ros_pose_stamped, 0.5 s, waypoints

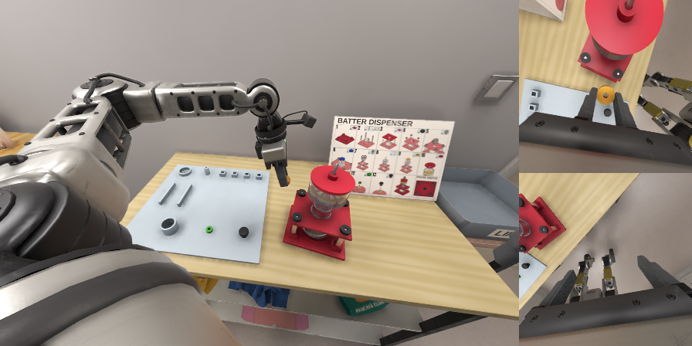R 365 -172 329, 0 0 -100, 0 -100 0, 110. L 420 224 231, 15 -23 -96, -84 -55 0, 30. Base. Head 39 39. Camera 106 54 530, 61 49 -63, 63 -78 0
right_pose: {position: {x: 0.3651, y: -0.1722, z: 0.3288}, orientation: {x: -1.000, y: 0.000, z: 0.000, w: 0.000}}
right_gripper: {position: 0.1100}
left_pose: {position: {x: 0.4198, y: 0.2243, z: 0.2311}, orientation: {x: 0.870, y: -0.472, z: 0.123, w: 0.068}}
left_gripper: {position: 0.0298}
base: {forward: 0.0000, left: 0.0000, turn_left: 0.000}
head: {pan: 0.678, tilt: 0.682}

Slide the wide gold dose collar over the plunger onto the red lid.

right_pose: {position: {x: 0.3654, y: -0.1724, z: 0.3296}, orientation: {x: -1.000, y: 0.000, z: 0.000, w: 0.001}}
left_pose: {position: {x: 0.4573, y: 0.1666, z: 0.3142}, orientation: {x: 0.871, y: -0.472, z: 0.123, w: 0.068}}
left_gripper: {position: 0.0199}
